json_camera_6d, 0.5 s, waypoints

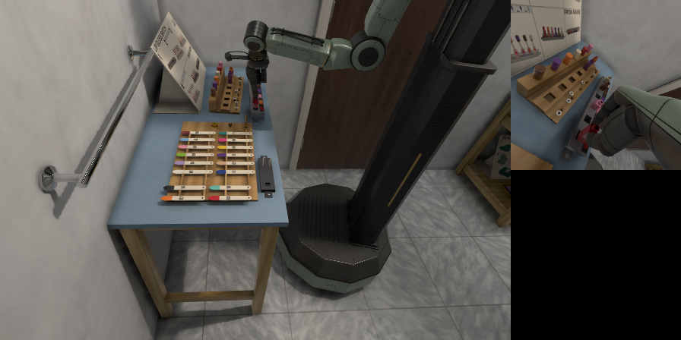R 0 -308 1116, 8 80 60, 0 -60 80, 5, tips 20 39 148, 21 73 150, 8 54 76, -14 52 67. Base. Camera 1415, 6 -72 -69
{"arm": {"position": [0.000, -0.308, 1.116], "rotation": [-0.997, 0.063, 0.041, -0.005, -0.600, 0.800], "gripper": 0.005, "thumb": [0.020, 0.039, 0.148], "index": [0.021, 0.073, 0.150], "middle": [0.008, 0.054, 0.076], "ring": [-0.014, 0.052, 0.067]}, "base": [0.000, 0.000, 0.000]}

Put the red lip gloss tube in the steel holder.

{"arm": {"position": [0.001, -0.303, 1.119], "rotation": [-0.996, 0.074, 0.042, -0.012, -0.608, 0.794], "gripper": 0.000, "thumb": [0.021, 0.051, 0.144], "index": [0.023, 0.061, 0.147], "middle": [0.008, 0.053, 0.077], "ring": [-0.014, 0.051, 0.068]}, "base": [0.000, 0.000, 0.000]}
